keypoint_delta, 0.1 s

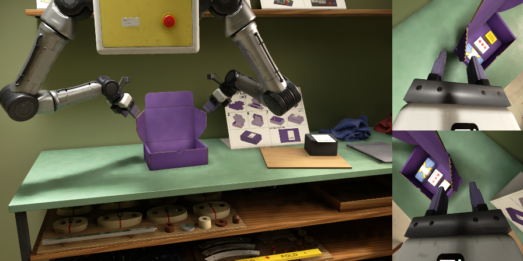R 57 311 1622, -63 72 30, 45 2 89, 46. L -278 311 1534, 41 72 56, 82 -2 -57, 46. Base. Camera 534, 0 25 97, 100 1 0

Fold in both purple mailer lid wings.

R513501523501500471481500479 L475503514517498473531499490 B500500500
